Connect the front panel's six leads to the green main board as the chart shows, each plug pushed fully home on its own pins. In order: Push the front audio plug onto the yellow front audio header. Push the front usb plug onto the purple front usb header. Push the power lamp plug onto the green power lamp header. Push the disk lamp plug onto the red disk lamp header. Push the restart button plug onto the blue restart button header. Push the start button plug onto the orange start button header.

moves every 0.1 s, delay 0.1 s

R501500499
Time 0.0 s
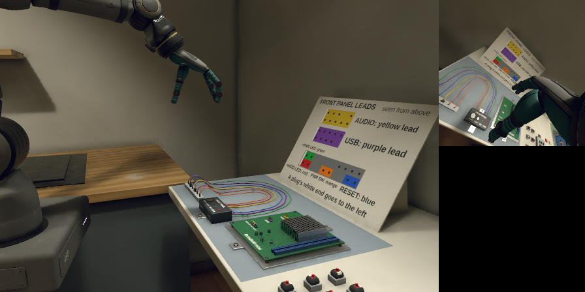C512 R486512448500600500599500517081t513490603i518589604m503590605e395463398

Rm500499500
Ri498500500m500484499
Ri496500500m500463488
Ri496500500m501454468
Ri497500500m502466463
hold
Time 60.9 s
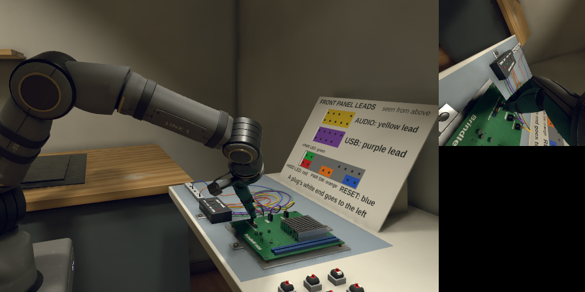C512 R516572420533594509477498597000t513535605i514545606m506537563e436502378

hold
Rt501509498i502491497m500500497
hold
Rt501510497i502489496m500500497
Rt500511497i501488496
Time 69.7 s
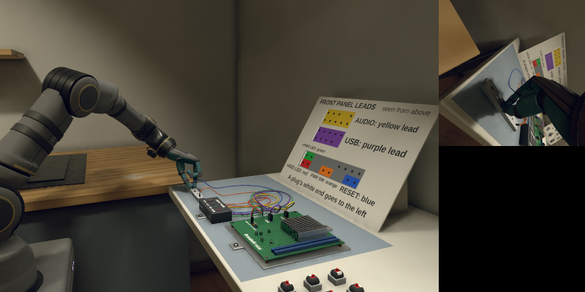C512 R479576484520591462597489524000t513533605i514545606m506536562e425506423

R501500499t501510496i502488496m500500497
hold
Rt501511496i502488496m500500497
Rm500500497
hold
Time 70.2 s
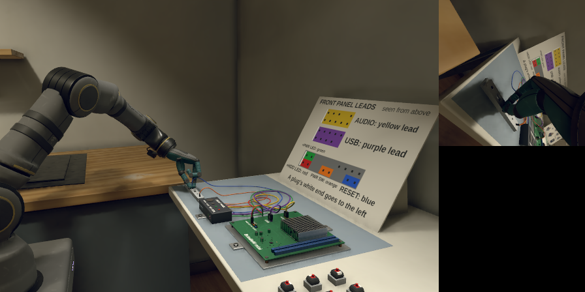C512 R479576484520591462597489524000t513533605i514543605m506536559e425506423

Rt501508497i501492497m500500497
R500499499t501507498i501494498
R500496499m500501499
R500491499t500508498i501493498
R501484498
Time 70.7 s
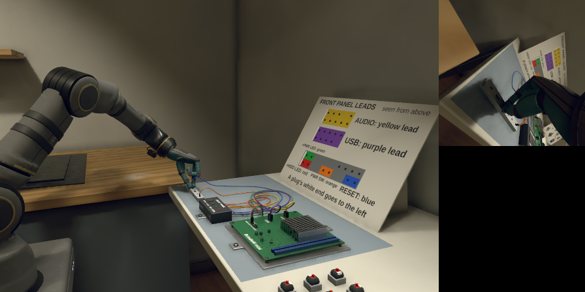C512 R479576484520591462597489524000t513532605i514543605m506537555e425506423

R502479496i501494498
R506474489m500500501
R511473480t501507498e498486479
R520480466
R527489454
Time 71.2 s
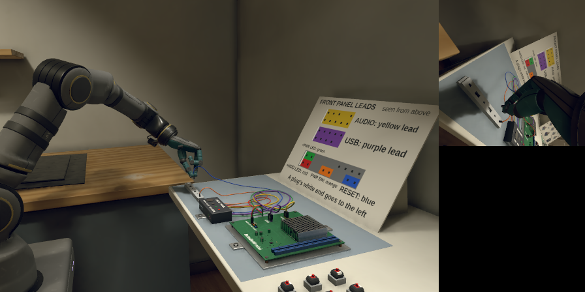C512 R482565477520591463596489524000t512532605i514543605m506537556e423500415

R531496448500500500500t501508498
R531498446t501509497i501492497
R531499446t501510497i501491497m500500499
R531499446t501509497i501492497m500500498
R532498446t501509497i501491497
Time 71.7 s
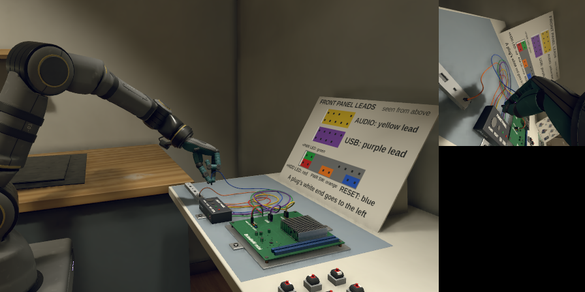C512 R496564453520591463596489524000t512533605i514543605m506537555e419494403

R531498446t501508497i501492497
R531498446t501510497i501491497
R531499446t502512496i502491496m500500499
R529499450t502512497i502492497
R527500455500500499500t502512496i502490496
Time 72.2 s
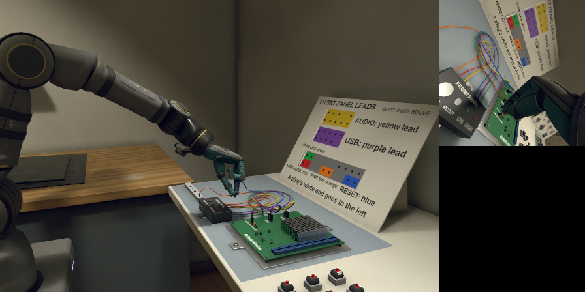C512 R510563428520591463596489524000t512533605i515543605m506537554e417491395

R521505465t501512496i501488495
R516512474t502513496i501487495m500500499
R510515484t502510497i502490496
R507515490t501507498i501493498m500500501
R504511496m500500502
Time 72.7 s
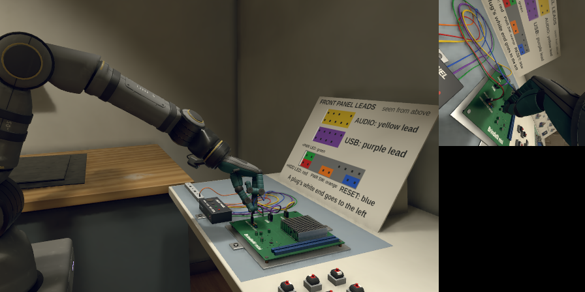C512 R516567417520590463596488524000t512533605i515542605m506537553e419492394

R502507499t501509498i500493498
Rm500500502
R500501499
hold
hold
hold
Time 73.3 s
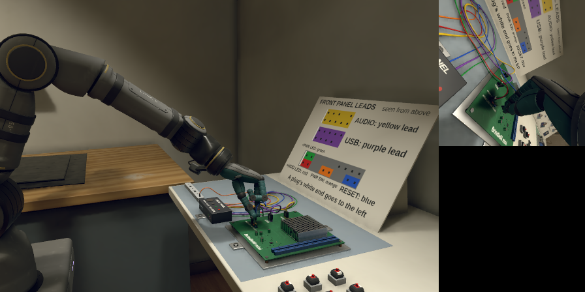C512 R517570416521590463596488524000t511533606i514543606m506537556e420493394

R500502501502501499500
R500503502503501499500
R500505502503501499500
R500505500
R501504499
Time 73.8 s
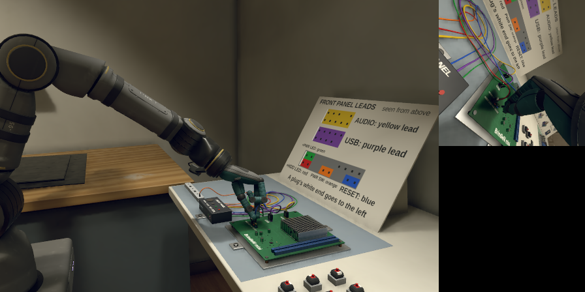C512 R517572417521591465596486522000t511533605i514543606m506537556e421493394

R502504499
R502503499
R501503500
R500502500
hold
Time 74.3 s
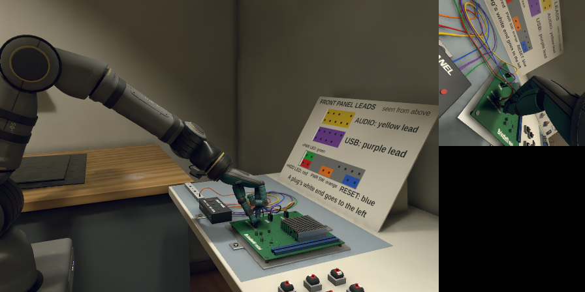C512 R517573416521591465596486522000t511533605i514543606m506537556e422493395

hold
hold
R500500498507501503500
R501500497514502505500
R502500496519503507500
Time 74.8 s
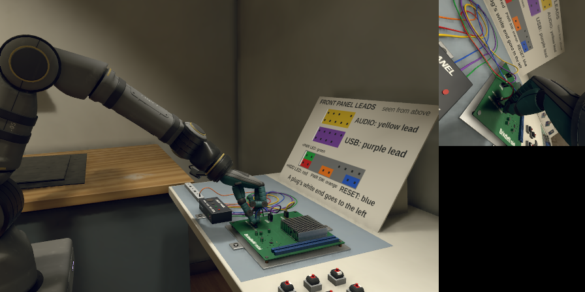C512 R517573416518594472597487520000t511533605i514544606m506537556e421493393

R502500497520503508500
R501499497521502508500
R501499498520502507500
R501499498513502504500
R501500499506501502500
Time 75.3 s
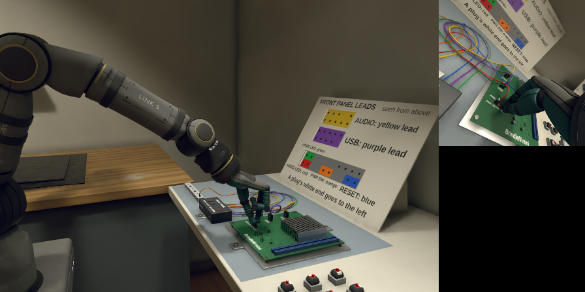C512 R517573416508600501599492513000t511533605i514544606m506537556e422493387

hold
hold
hold
R501501501
R501502501
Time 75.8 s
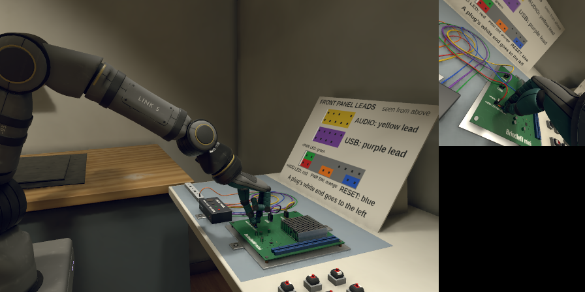C512 R517573416507600502599493513000t510533605i514544606m506537556e422493387

R501503501
R500503501t503509497i502491497
R500503501t503510497i502490497
Rt503511496i502489496m500500499
Rt503512496i501488495m500500498
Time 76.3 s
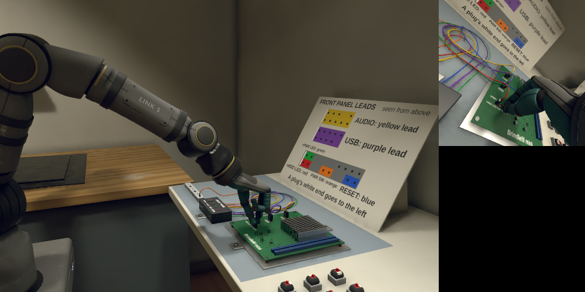C512 R517574416507600502599493513000t510534605i515543606m506537556e423493387

R501501500t503513496i501487495
Rt504514495i503486494m500500498
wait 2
Rt503511497i502490496
Rt501498500i501500500
Ri500499500
Rt502498500
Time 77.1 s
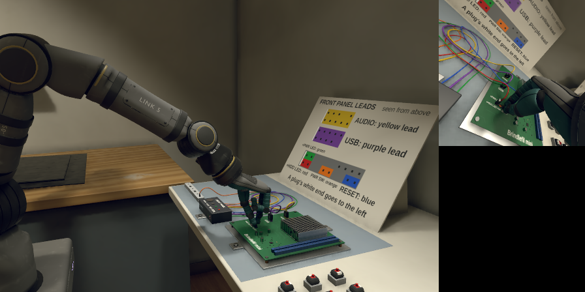C512 R517574416507600502599493513000t510532605i514543606m506537553e423493387

R500500500t502498500i500499500
Rt502498500
Rt501497500
Rt499497500
Rt498498500
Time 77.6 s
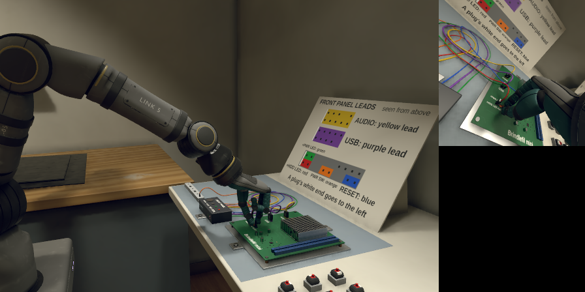C512 R517574416507600502599493513000t512528605i514544606m506537553e423493387

Rt498499500
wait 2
R501498500499500500500
R501496500497500499500
R500495501491500497500
R499494502486500495500
